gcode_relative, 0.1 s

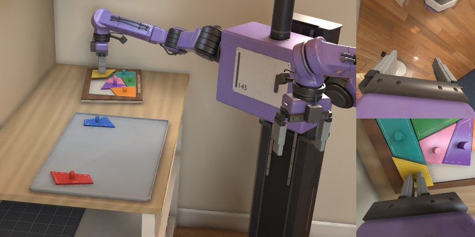R 64 -819 846, 0 0 -100, 65 76 0, 12. L 465 348 1092, 0 0 -100, -87 50 0, 94. Camera 1514 922 1685, -67 -61 -42, -69 73 5

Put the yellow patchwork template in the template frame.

T1 G91 G1 X0.0 Y-0.2 Z-2.3 A0.0 B0.0 C0.0 S7.4
